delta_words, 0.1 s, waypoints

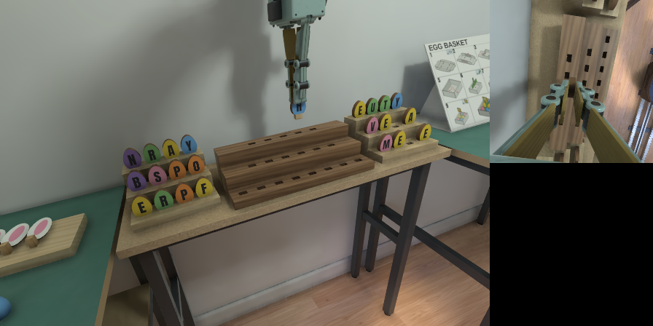R 121 137 647, 1 100 0, 32 0 -95, 10. Base. Camera 1144, -5 44 89, 99 11 0

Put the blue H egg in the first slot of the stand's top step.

R left 32 down 5 near 7 tipleft 1 close 10 B500500500
